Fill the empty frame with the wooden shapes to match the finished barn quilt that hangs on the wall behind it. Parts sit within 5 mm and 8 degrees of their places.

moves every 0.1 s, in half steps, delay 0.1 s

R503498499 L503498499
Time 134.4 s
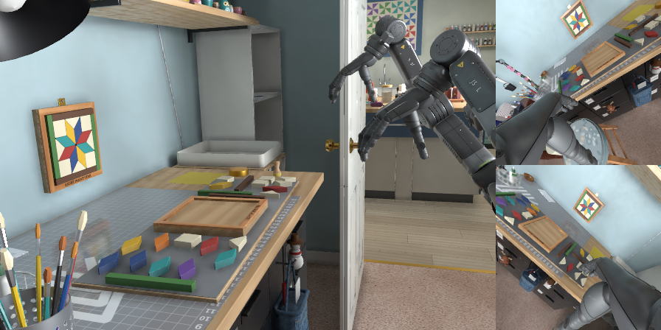C513 R577533586500600500402500520096t515488623i521606624m504606625r487607622l472604602e645545603 L572552473500600500598500481096t515512623i521394624m504394625r487393622l472396602e610553408

R502500501 L502500501
hold
Re502498507 Le501496496
Re503492511 L501498498e502490492
R503498499e506490514 L503498499e505486489
Re508490515 Le504486489
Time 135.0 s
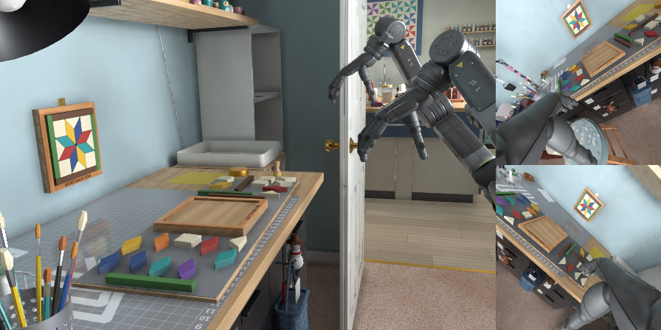C513 R577533586500600500402500520096t515488623i521606624m504606625r487607622l472604602e646544604 L571553473500600500598500481096t515512623i521394624m504394625r487393622l472396602e610552408

Re507488517 Le505484489
Re511484518 L500500500e508480488
R500500500e513482519 Le509478484
Re515480519 Le511476485
Re516478517 Le511474485
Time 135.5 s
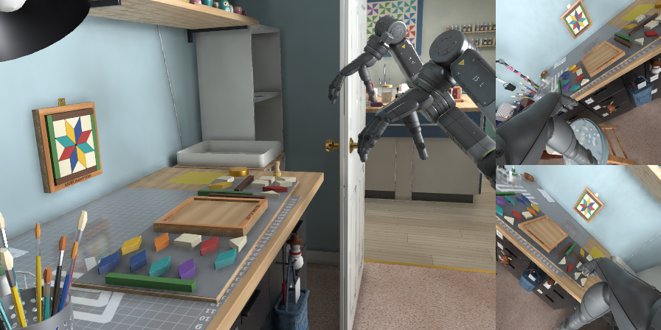C513 R577534586500600500402500520096t515488623i521606624m504606625r487607622l472604602e649540608 L572553473500600500598500481096t515512623i521394624m504394625r487393622l472396602e612547404

Re517476518 Le513472485
Re517474518 Le513470485
Re520472517 Le515466486
R503500499e518474516 Le515468486
Re517474514 Le512468487
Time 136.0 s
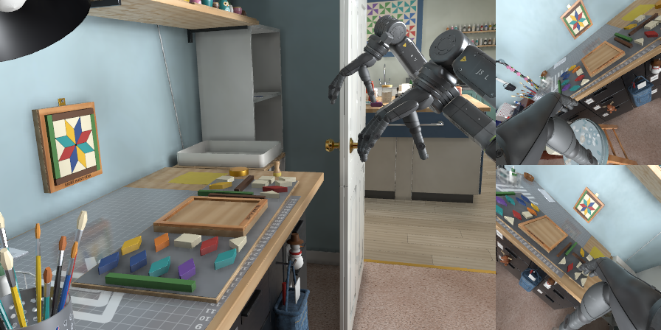C513 R577534586500600500402500520096t515488623i521606624m504606625r487607622l472604602e653534613 L572553473500600500598500481096t515512623i521394624m504394625r487393622l472396602e616539400

Re517472512 Le512468489
R502498501e517472512 Le512468489
Re517472512 L503500499e512468489
Re518470510 Le511466491
Re516470509 Le511466491
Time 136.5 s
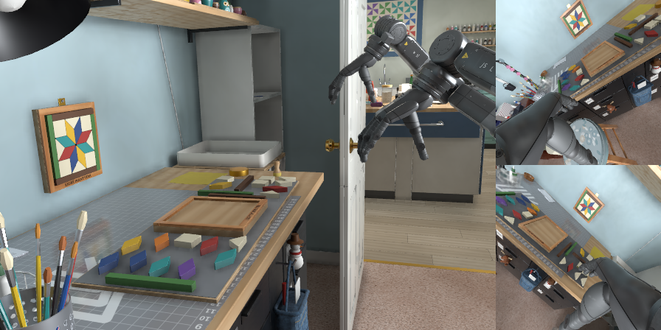C513 R577534586501600500402501520096t515488623i521606624m504606625r487607622l472604602e658527616 L571553473500600500598500481096t515512623i521394624m504394625r487393622l472396602e619531398

Re515470507 Le511466493
Re515470507 Le511468493
R502498501e513472506 L503498499e508470494
R503496499e513472506 L503496499e508470494
Re513472506 Le508468496
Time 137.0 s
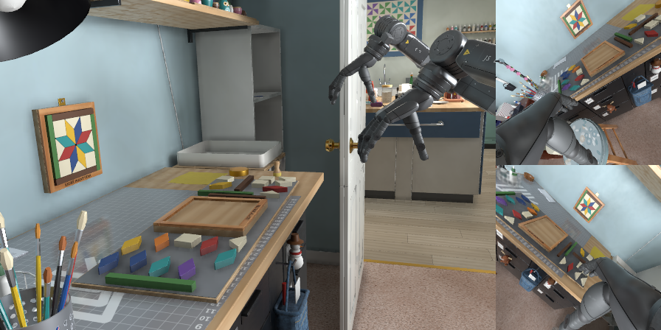C513 R577534586501600500402501520096t515488623i521606624m504606625r487607622l472604602e662519618 L572553473500600500598500481096t515512623i521394624m504394625r487393622l472396602e622523396

R503496499e511472505 Le506470495
Re509476505 Le505474497
Re507480504 Le503478497
L503498499
R503494499e506486502 Le503486499
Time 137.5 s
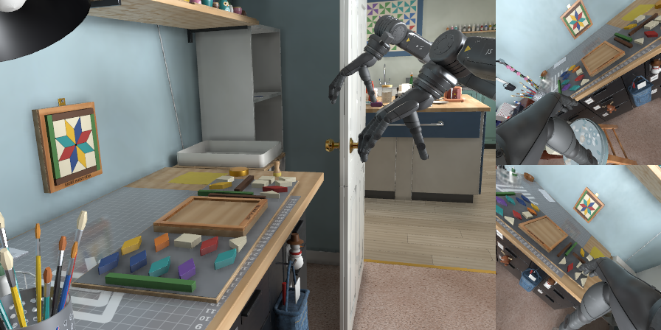C513 R577534586501600500402501520096t515488623i521606624m504606625r487607622l472604602e664513619 L572553473500600500598500481096t515512623i521394624m504394625r487393622l472396602e623516395

Re506488502
L502492501
hold
hold
hold
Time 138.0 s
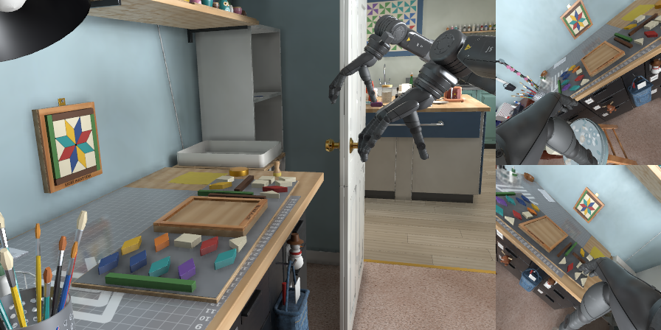C513 R577534586501600500402501520096t515488623i521606624m504606625r487607622l472604602e665511619 L572553473500600500598500481096t515512623i521394624m504394625r487393622l472396602e624514394

L503496499
hold
hold
hold
B503500500
B509499499
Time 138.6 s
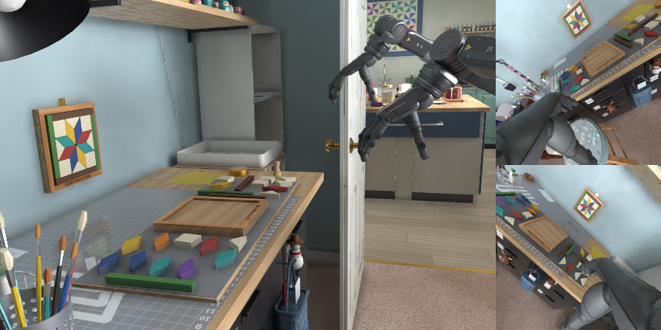C513 R577533586500600500402500520096t515488623i521606624m504606625r487607622l472604602e665511619 L572553473500600500598500481096t515512623i521394624m504394625r487393622l472396602e624514394

B517499498
B525499497
B532498496
B539497495
B545497495
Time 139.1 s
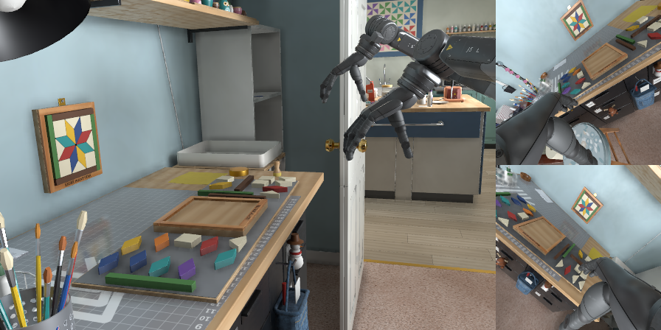C513 R569533589500600500402500521096t515488623i521606624m504606625r487607622l472604602e657511622 L563552476500600500598500480096t515512623i521394624m504394625r487393622l472396602e614514397

B551497494
B555497494
B559496493
B563496493
B564496493
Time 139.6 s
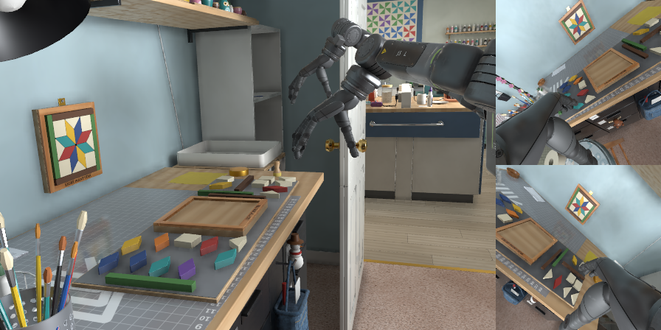C513 R545533599500600500403500523096t515488623i521606624m504606625r487607622l472604602e634511630 L536552487500600500597500478096t515512623i521394624m504394625r487393622l472396602e586514406

B564496493
B565495492
B564496492
B563496493
B559496493
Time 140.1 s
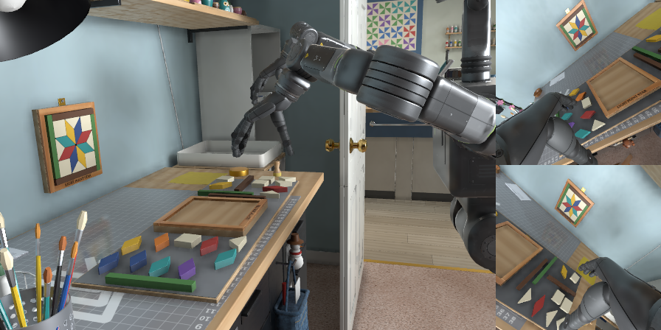C513 R515533612500600500403500525096t515488623i521606624m504606625r487607622l472604602e605511641 L503553500500600500597500475096t515512623i521394624m504394625r487393622l472396602e551514419

B555496494
B551497494
B545497495
B539498495
B532498496
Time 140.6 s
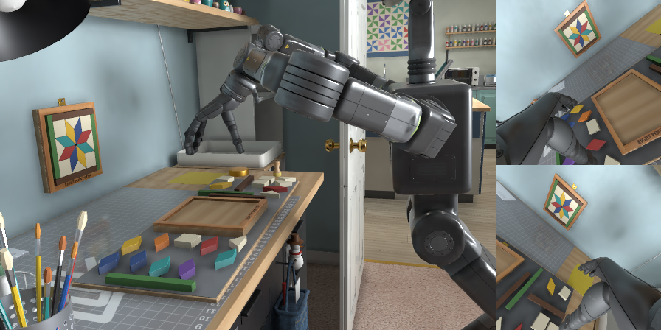C513 R490533624501600500404501527096t515488623i521606624m504606625r487607622l472604602e581511650 L476553512500600500596500473096t515512623i521394624m504394625r487393622l472396602e522514429

B525499497
B517499498
B509499499
hold
hold
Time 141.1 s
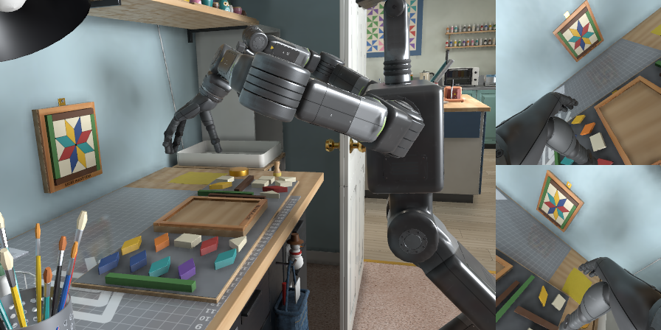C513 R480533629501600500404501528096t515488623i521606624m504606625r487607622l472604602e572511654 L465553517500600500596500472096t515512623i521394624m504394625r487393622l472396602e510514434

hold
hold
hold
hold
hold
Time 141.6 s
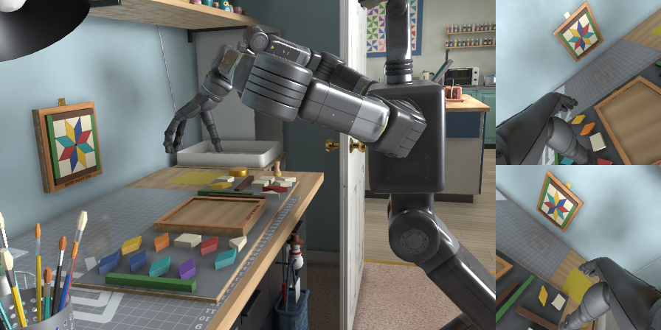C513 R480533629500600500404501528096t515488623i521606624m504606625r487607622l472604602e571511654 L465553517500600500596500472096t515512623i521394624m504394625r487393622l472396602e510514434

hold
hold
R501498498
R500502494496502501500
R498504487491502503500
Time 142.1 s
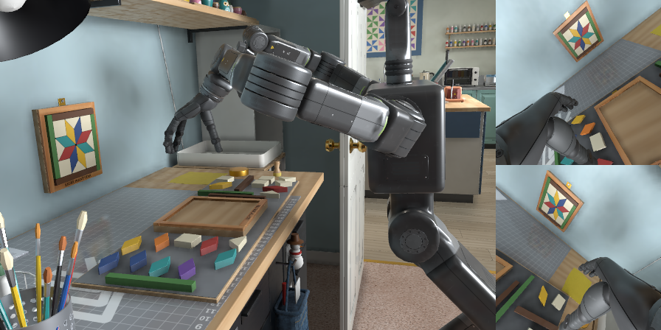C513 R480533629500600500404500528096t515488623i521606624m504606625r487607622l472604602e571511654 L465552517500600500596500472096t515512623i521394624m504394625r487393622l472396602e510514434

R496506478484504505500
R496506472479504506500e503504503
R496508465473506506500e505502504
R496508459467508506500e505508506
R494510452460510507500e504514508
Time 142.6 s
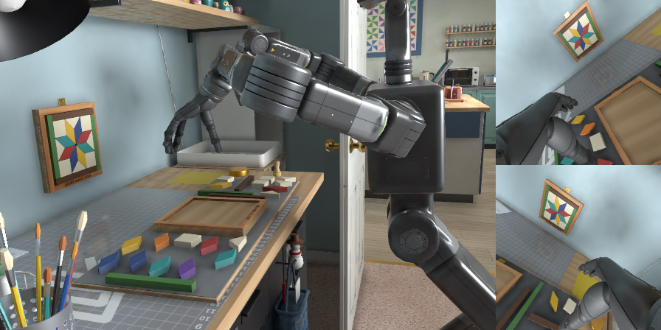C513 R479535623496599485405501532096t515488623i521606624m504606625r487607622l472604602e572512655 L465553517500600500596500472096t515512623i521394624m504394625r487393622l472396602e510514434

R494508446454514507500e506514508
R496504440448516505500e508514509
R499502435443516503500e510514509
R502500434435518499500e511520512
R504492432430522497500e511522512
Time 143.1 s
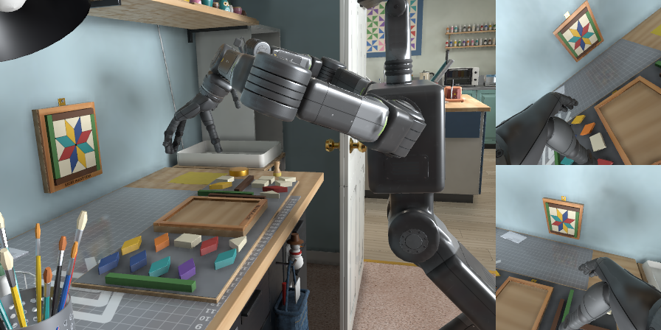C513 R477537607488585448409512540096t515488623i521606624m504606625r487607622l472604602e573515657 L465553517500600500596500472096t515512623i521394624m504394625r487393622l472396602e510514434

R506486433423524493500e513522512
R507482437418524487500e512518510
R507476444414526482500e514518510
R509472450409528476500e514522510
R511466459402530472500e515524511
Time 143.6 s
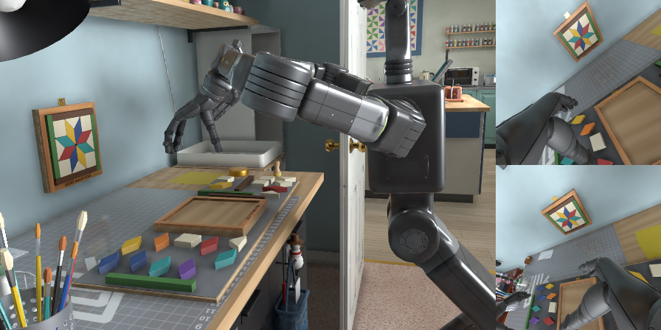C513 R477532590478537410421547539096t515488623i521606624m504606625r487607622l472604602e576520660 L465553517500600500596500472096t515512623i521394624m504394625r487393622l472396602e510514434

R511466472398530464500e517524512
R509468486395528459500e521524513
R507472498390528456500
R505480510388528451500
R504482522387528446500
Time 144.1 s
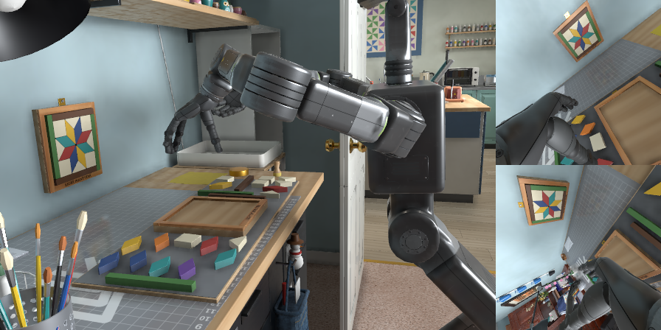C513 R478522584453466418448585494096t515488623i521606624m504606625r487607622l472604602e581526663 L465553517500600500596500472096t515512623i521394624m504394625r487393622l472396602e510514434

R503496532386526444500
R503508543384524443500
R506522550382524442500e526532512
R508534555379526444500e528526511
R512546556379528446500e527518508
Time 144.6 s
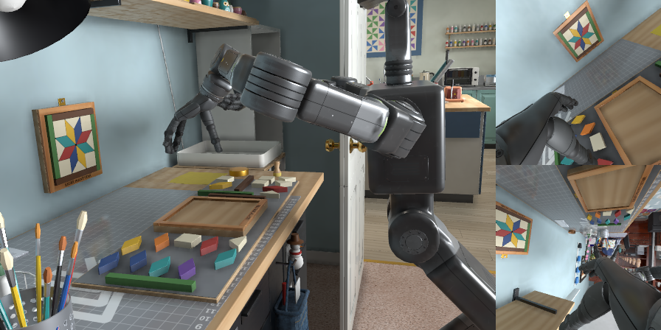C513 R476521596416448485477559422096t515488623i521606624m504606625r487607622l472604602e587532665 L465552517500600500596500472096t515512623i521394624m504394625r487393622l472396602e510514434

R515560559379530446500e524520505
R519566560377532449500e524522505
R523574562377538451500e522518505
R529580563376546453500e518514503
R530580564381554457500e508510500 L500498500
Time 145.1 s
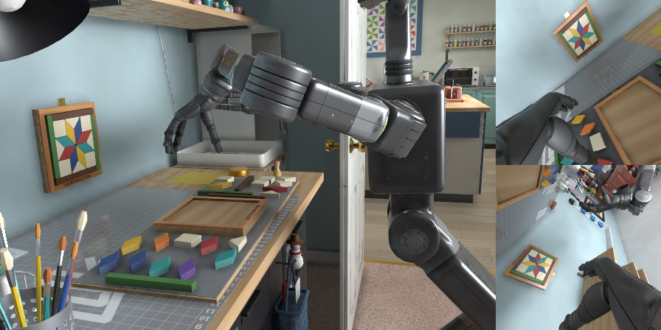C513 R480539613408507539461474412096t515488623i521606624m504606625r487607622l472604602e593537667 L465553517500600500596500472096t515512623i521394624m504394625r487393622l472396602e510514434

R528574559397556462500e498514499
R523554549416554466500
R517540539435548467500
R513522527451540470500e476502497
R508512515461532471500e468506494
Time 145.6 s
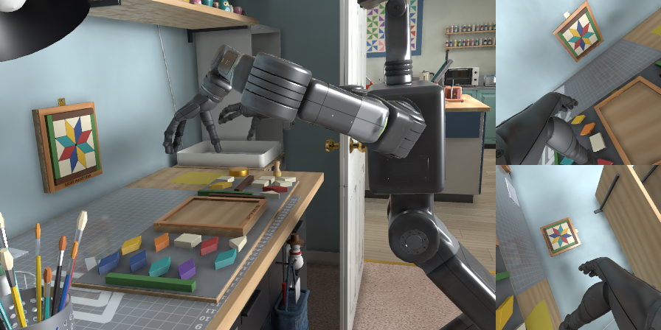C513 R487558627442570541419445480096t515488623i521606624m504606625r487607622l472604602e593538667 L465553517500600500596500472096t515512623i521394624m504394625r487393622l472396602e510514434

R507506504467524471500e466504494
R508500496472516470500e465498491
R510496488475510471500
R512490483477506474500e473502494
R513488479479504475500e471506493
